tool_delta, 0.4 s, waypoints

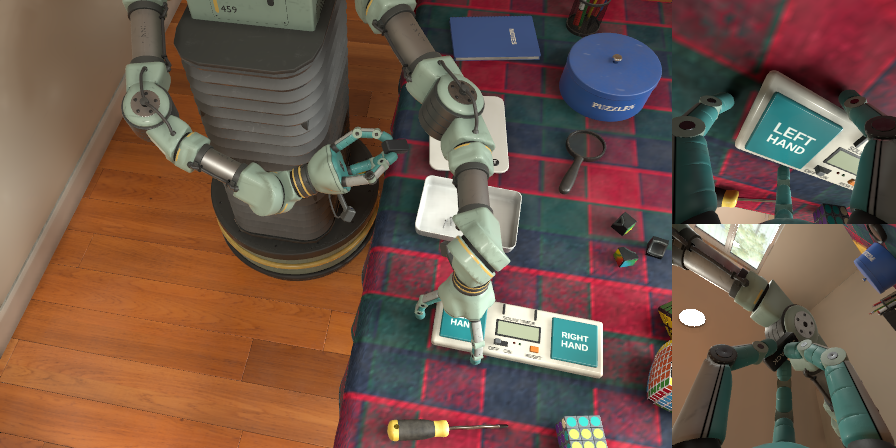R 62 832 667, 93 -34 14, -9 16 98, 14, tips 0 -18 145, 8 4 143, -16 10 146. L 187 1030 421, 1 100 -5, 69 3 72, 131, tips 0 75 147, 60 -35 147, -66 -39 147. Camera 1045, -3 85 53, 100 4 0

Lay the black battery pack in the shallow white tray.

R499499500499499500486t498517490i500500501m519478483 L500500500500500500494t500496500i501500500m504503500
